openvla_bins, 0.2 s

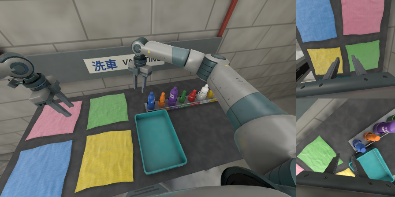R -55 -63 725, -7 74 67, 86 39 -34, 48. L -395 56 569, 14 64 76, -23 -72 65, 49. Base. Head -12 48. Camera 685, 0 -67 -75

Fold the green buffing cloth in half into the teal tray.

115 129 131 128 145 148 96 126 125 153 128 128 127 98 128 128 128 128 128
